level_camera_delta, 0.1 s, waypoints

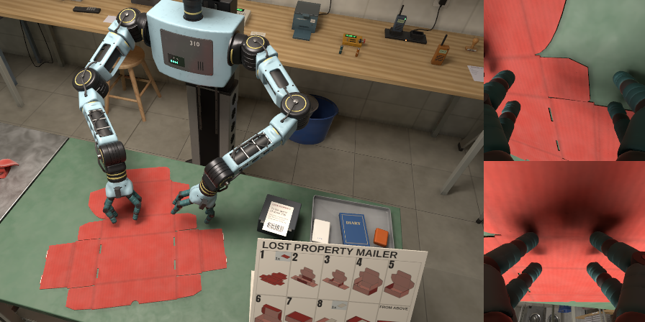R -338 1037 688, 9 91 -41, 98 0 21, 50, tips 19 -33 131, 19 33 131, -19 33 131, -19 -33 131. L -117 1008 691, -41 91 1, 91 41 -2, 98, tips 19 57 132, 19 -58 132, -19 -57 132, -19 57 132. Base. Camera 1882, 3 74 67, 100 -5 0

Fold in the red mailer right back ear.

R500510500500500500501t501501501i500502501m500500500r500499500 L501514499500500500475t500487498i500514499m500514499r500486498 B500499500
